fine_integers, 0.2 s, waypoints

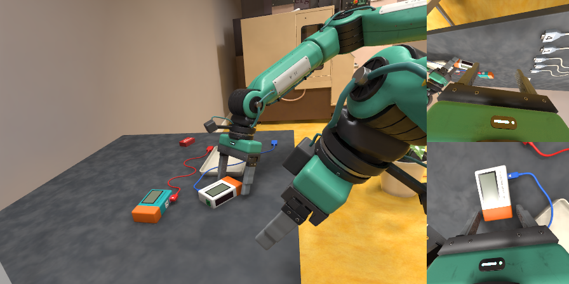R 731 -220 20, 23 25 -94, 73 -68 0, 84. L 629 66 131, 51 -27 -82, 46 89 0, 84. Camera 649 375 367, 18 -92 -35, -98 -15 -12
73118,-21983,2014,-27198,-11768,-4759,8372,62949,6587,13122,6036,24630,-1920,8381

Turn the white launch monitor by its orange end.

72846,-22349,3090,-27195,-11774,-4785,8372,62950,6596,13118,6039,24631,-1913,8381
